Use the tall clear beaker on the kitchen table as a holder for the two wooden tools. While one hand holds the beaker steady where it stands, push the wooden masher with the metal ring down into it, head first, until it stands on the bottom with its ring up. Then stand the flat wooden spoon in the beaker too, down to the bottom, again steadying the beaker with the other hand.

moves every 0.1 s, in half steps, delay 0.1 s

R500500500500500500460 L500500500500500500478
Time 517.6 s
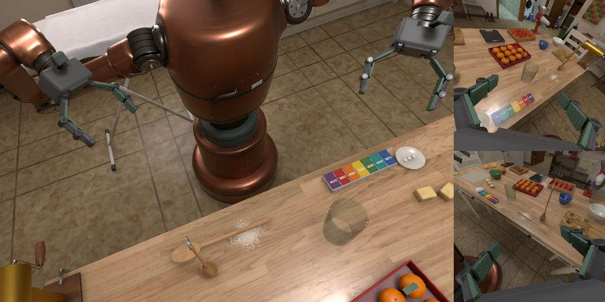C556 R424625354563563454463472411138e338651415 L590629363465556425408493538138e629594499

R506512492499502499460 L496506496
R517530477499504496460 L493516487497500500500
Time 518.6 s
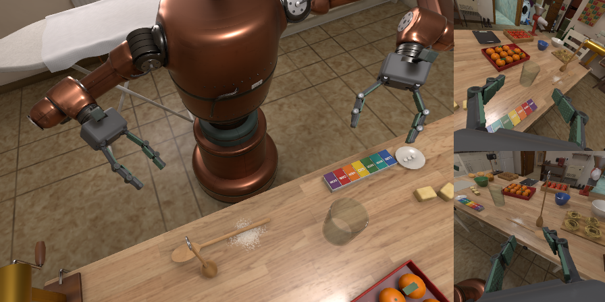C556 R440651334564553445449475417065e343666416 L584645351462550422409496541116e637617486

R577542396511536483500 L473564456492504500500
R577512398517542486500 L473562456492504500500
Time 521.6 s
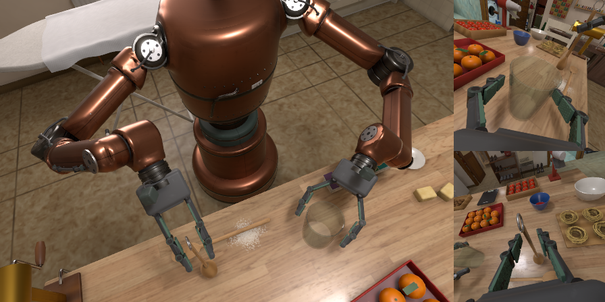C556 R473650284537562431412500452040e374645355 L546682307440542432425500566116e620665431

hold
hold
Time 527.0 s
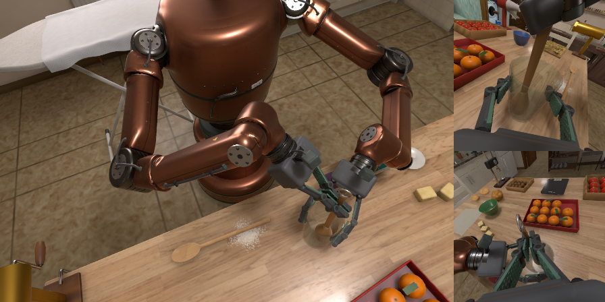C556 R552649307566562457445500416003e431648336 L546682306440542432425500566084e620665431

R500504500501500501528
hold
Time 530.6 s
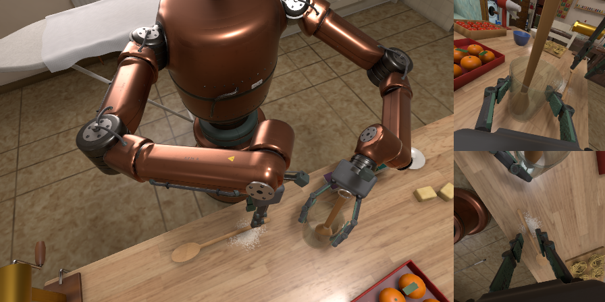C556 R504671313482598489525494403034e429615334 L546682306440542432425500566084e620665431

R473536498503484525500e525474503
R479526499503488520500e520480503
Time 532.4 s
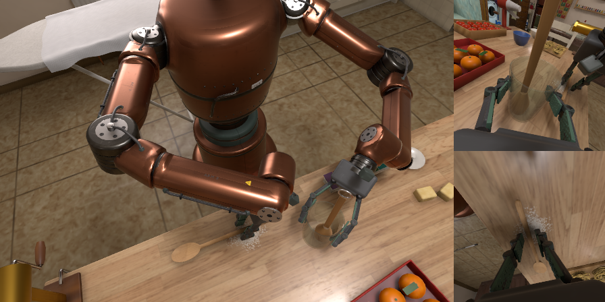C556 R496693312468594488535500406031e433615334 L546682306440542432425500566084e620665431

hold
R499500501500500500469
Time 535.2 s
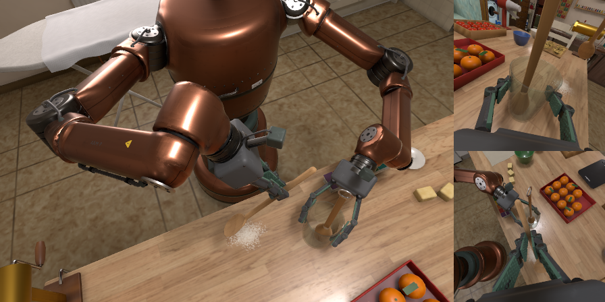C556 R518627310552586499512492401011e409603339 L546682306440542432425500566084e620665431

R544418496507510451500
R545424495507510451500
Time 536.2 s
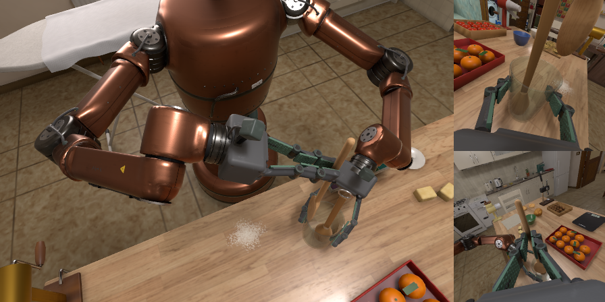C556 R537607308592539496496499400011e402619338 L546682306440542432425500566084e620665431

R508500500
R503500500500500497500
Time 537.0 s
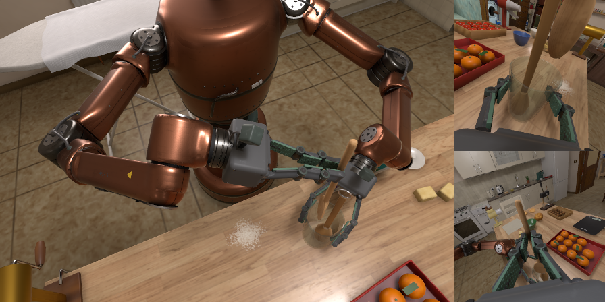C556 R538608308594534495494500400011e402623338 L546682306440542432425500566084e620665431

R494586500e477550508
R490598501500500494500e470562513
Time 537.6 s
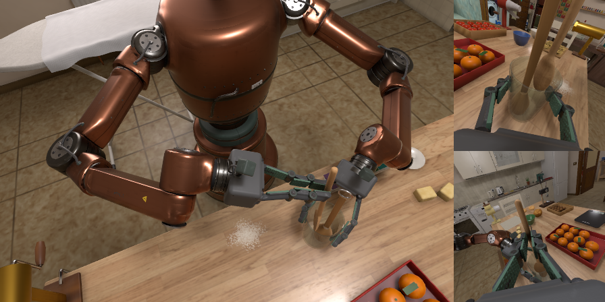C556 R536630308595529494494500400011e396636341 L546682306440542432425500566084e620665431

R472580503499498484500
R477562503499500484500
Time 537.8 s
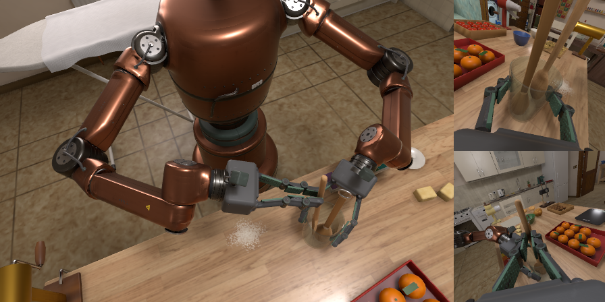C556 R535636309596526495494500400011e394645343 L546682306440542432425500566084e620665431

R484546501
R492532500
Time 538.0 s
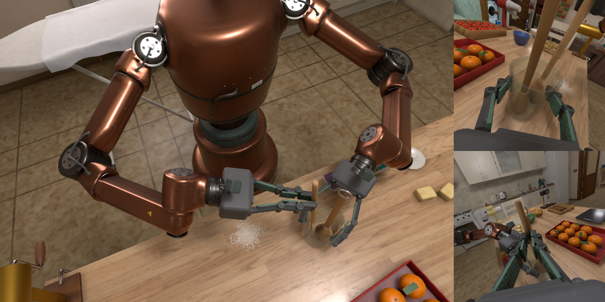C556 R532643309598521495495500400011e392652346 L546682306440542431425500566084e620665431

R497522500500500497500
hold
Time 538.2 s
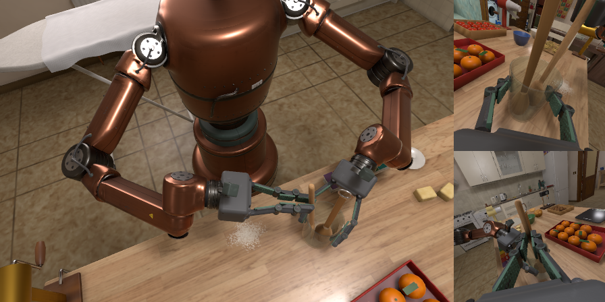C556 R531645309598520494494500400011e391656348 L546682306440542432425500566084e620665431

R500506500
hold
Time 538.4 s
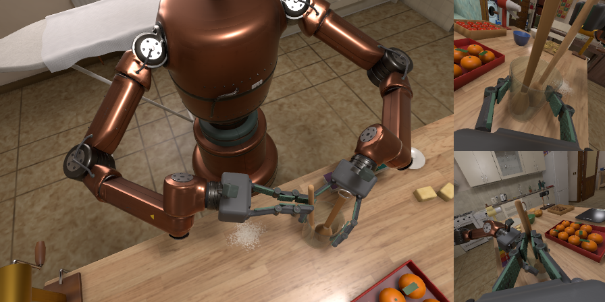C556 R531646309598519495494500400011e391658348 L546682306440542432425500566084e620665431

hold
R500504500500500500527
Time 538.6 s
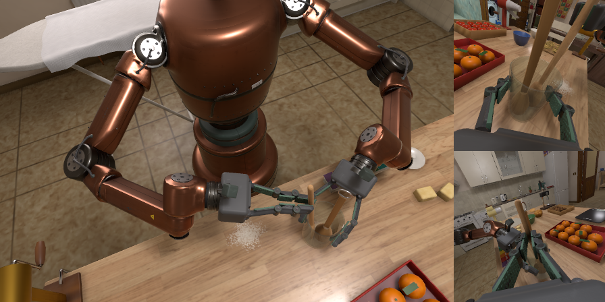C556 R531646309598519495494500400011e391658348 L546682306440542432425500566084e620665431

hold
hold
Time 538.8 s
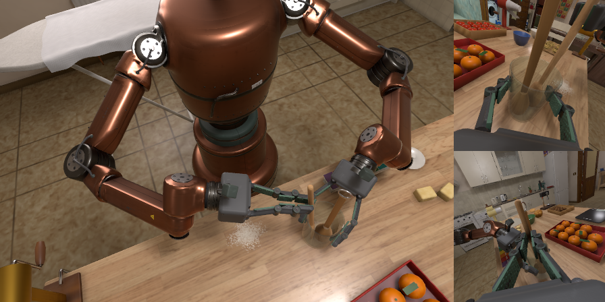C556 R531646309598518495494500400011e391658349 L546682306440542431425500566084e620665431

hold
hold
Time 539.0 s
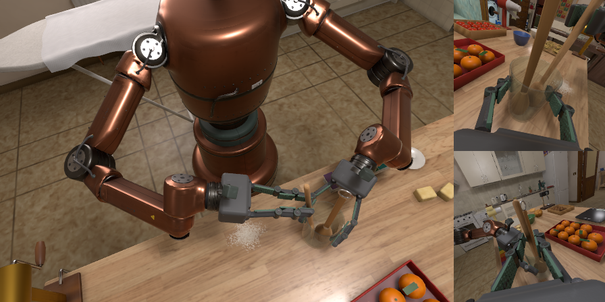C556 R531647309598519495494500400027e391659349 L546682306440542431425500566084e620665431

hold
hold
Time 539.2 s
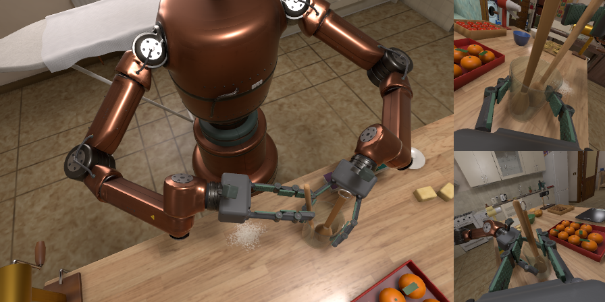C556 R531647309598519495494500400038e391658349 L546682306440542432425500566084e620665431

hold
hold
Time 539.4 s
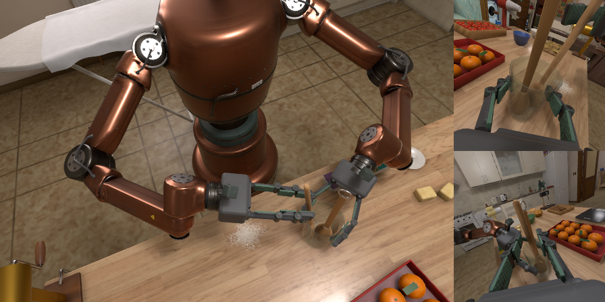C556 R531647309598519495494500400038e391658349 L546682306440542431425500566084e620665431

hold
L500500500
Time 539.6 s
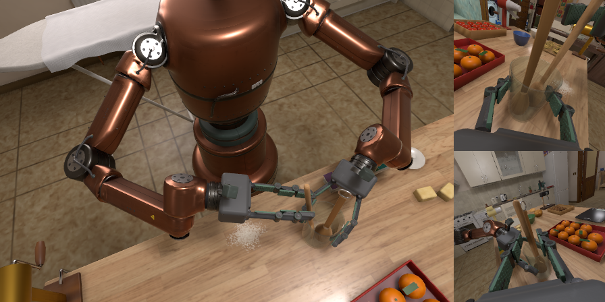C556 R531647309598519495494500400038e391658349 L546682306440542432425500566084e620665431

hold
hold
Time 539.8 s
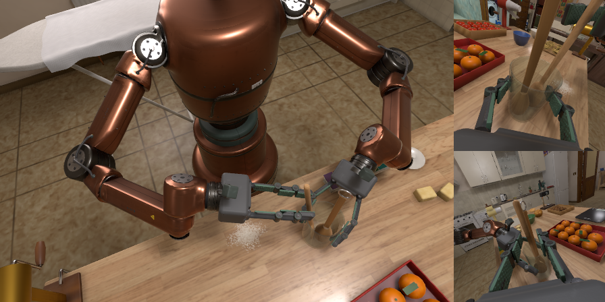C556 R531647309598519495494500400038e391658349 L546682306440542432425500566084e620665431

hold
hold
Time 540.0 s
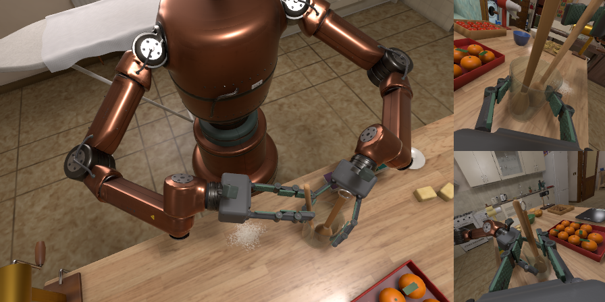C556 R531647309598519495494500400038e391658349 L546682306440542432425500566084e620665431

hold
hold
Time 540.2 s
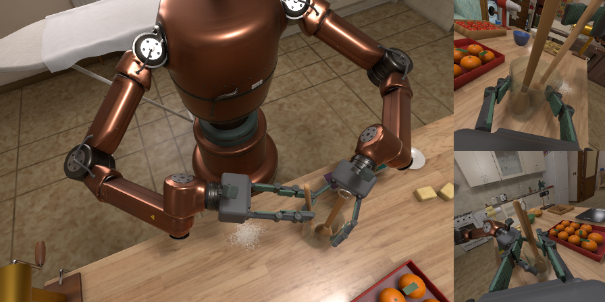C556 R531647309598519495494500400038e391658349 L546682306440542432425500566084e620665431

hold
R483496503 L500500500500500500535
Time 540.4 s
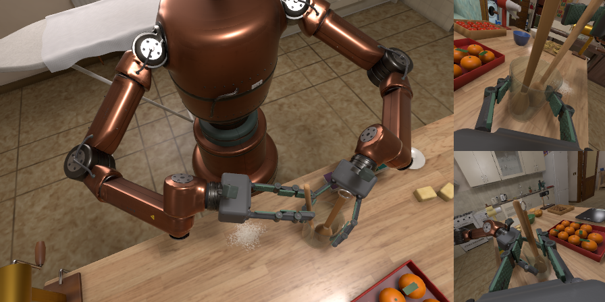C556 R531647309598519495494500400038e391658349 L546682306440542432425500566084e620665431

R463492503
R438488505
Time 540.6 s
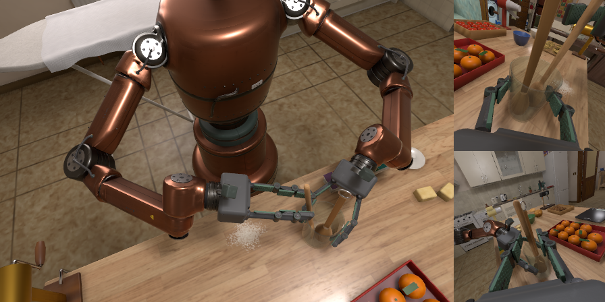C556 R530646309598519494494500400038e390658349 L546682306440542432425500566086e620665431

R419484507
R408482507
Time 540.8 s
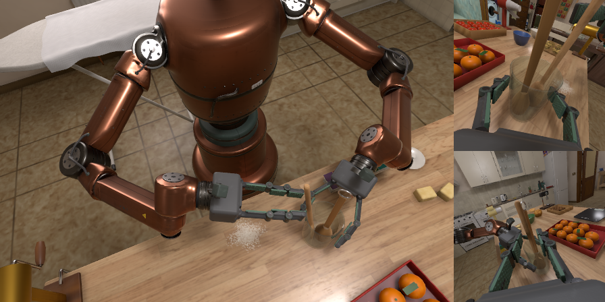C556 R525645309598519494494500400038e387658350 L546682306440542432425500566101e620665431

R404480508 L501496504
R402480510 L514490517
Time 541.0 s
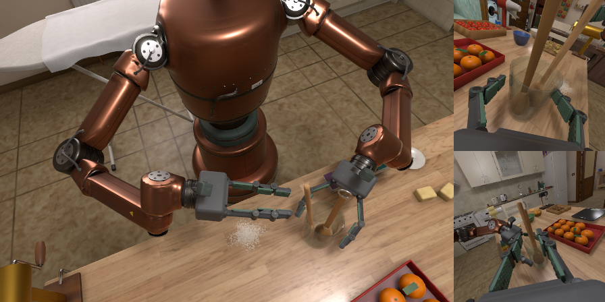C556 R517644309598519494494500400038e381657354 L546682306440542432425500566118e620665431

R404480508 L530482535
R412482508 L555466561
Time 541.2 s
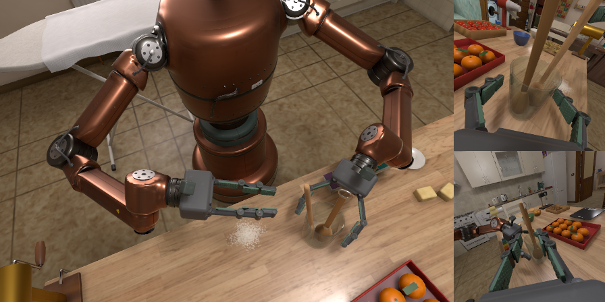C556 R509642310598519494494500400038e376657357 L547681307440542432425500566120e621665431

R422484507 L573454582
R439486507 L585442594
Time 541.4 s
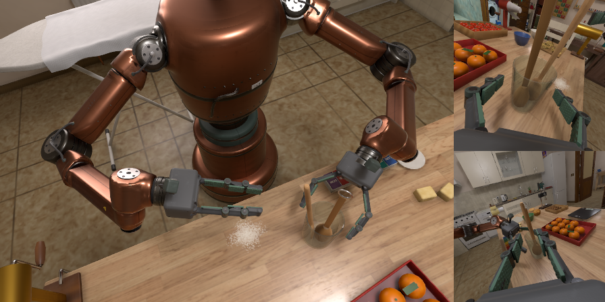C556 R502641310598519494494500400038e371656361 L551678312440542431425500566120e623663435

R453490504 L586440598
R472494503 L577444589
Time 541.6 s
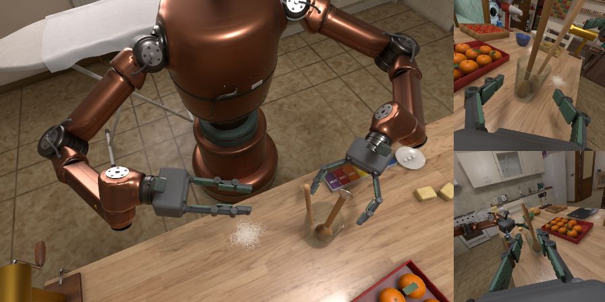C556 R497640311598519494494500400038e367655364 L558674320441542431424500565120e628661444

L565454574
L542470548
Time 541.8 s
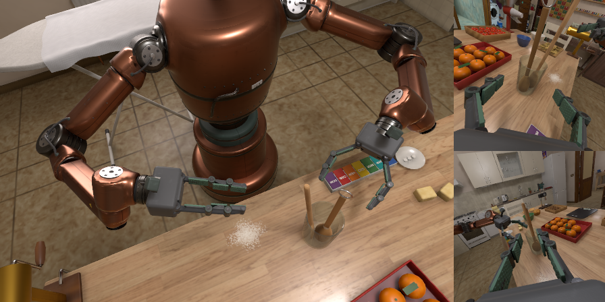C556 R495640311598519494494500400038e365655366 L564669328441542431424500565120e632658452

L523484526
hold
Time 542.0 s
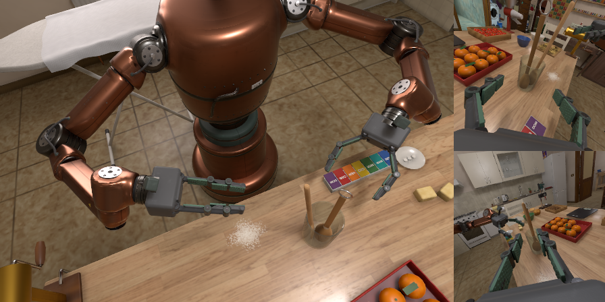C556 R495640311598519494494500400038e365655366 L568667331440542431425500566120e633656458

hold
hold
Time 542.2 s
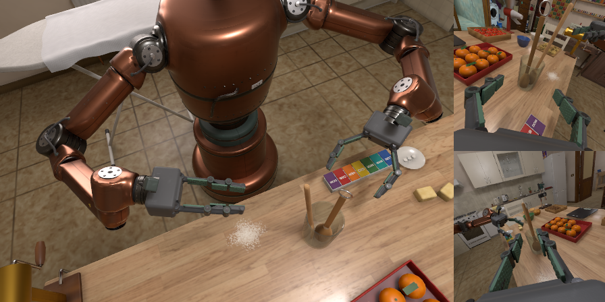C556 R495640311598519494494500400038e365655366 L568667332440542432425500566120e634655459

hold
hold
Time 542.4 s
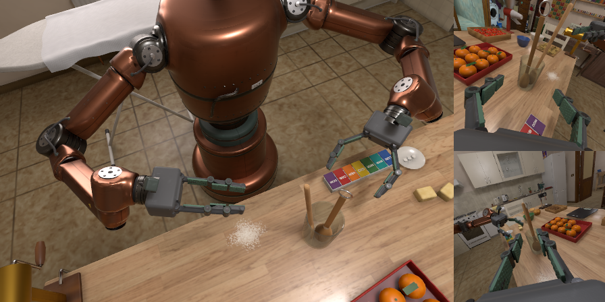C556 R495640311598519495494500400038e365655366 L568666332440542432425500566120e634655459

hold
hold
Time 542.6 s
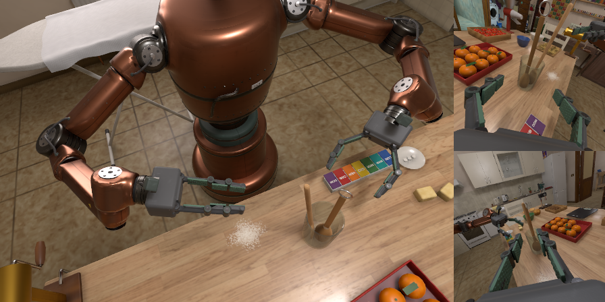C556 R495640311598519495494500400038e365655366 L568667332440542432425500566120e634655459

hold
hold
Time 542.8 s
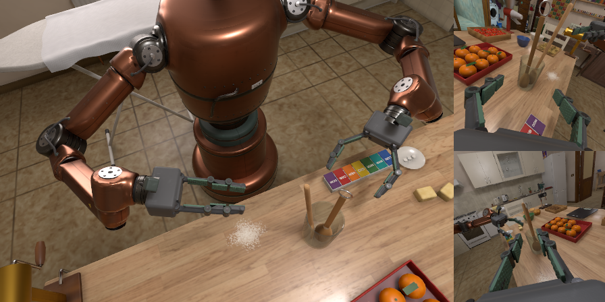C556 R495640311598519495494500400038e365655366 L568667332440542432425500566120e634655459

hold
hold
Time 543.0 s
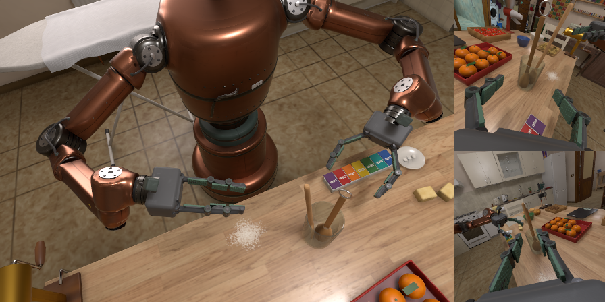C556 R495640311598519495494500400038e365655366 L568667332440542432425500566120e634655459

hold
hold
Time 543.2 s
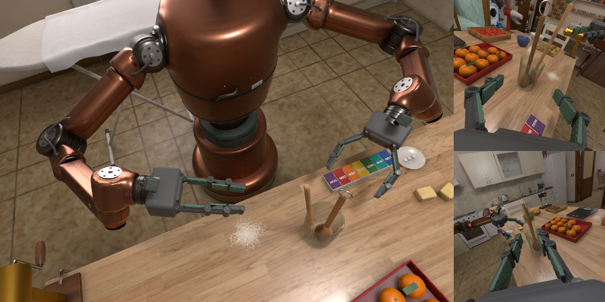C556 R495640311598519495494500400038e365655366 L568667332440542432425500566120e634655459

hold
hold
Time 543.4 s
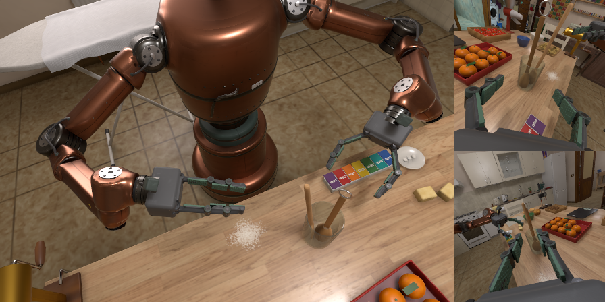C556 R495640311598519495494500400038e365655366 L568667332440542432425500566120e634655459

hold
hold
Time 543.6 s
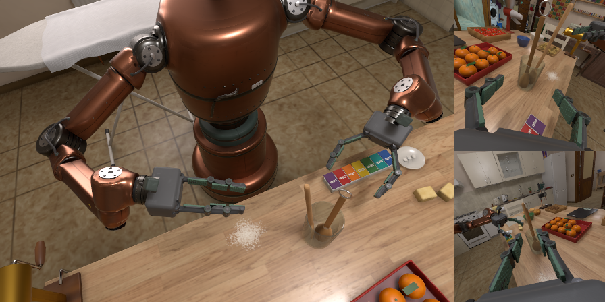C556 R495640311598519495494500400038e365655366 L568667332440542432425500566120e634655459

done
